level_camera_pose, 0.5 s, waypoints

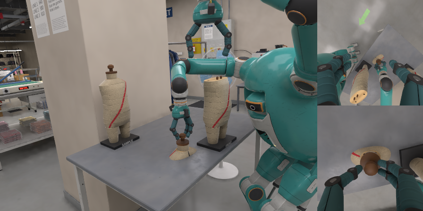R 82 380 921, 0 100 0, 83 0 56, 34, tips 0 -26 145, 12 25 147, -12 25 147. L 157 11 695, 0 100 0, -99 0 14, 89, tips 0 54 146, 12 -52 147, -12 -53 147. Base. Camera 1195, -2 24 97, 100 7 0
R520595480500600500583500556034t500500500i500500500m500500500 L539503424500600500401500514089t500500500i500500500m500500500 B500500500

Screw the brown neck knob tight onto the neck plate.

R521595480500600500586500551009t500517495i500487497m500486497 L539503424500600500401500514090t500501500i500499500m500499500
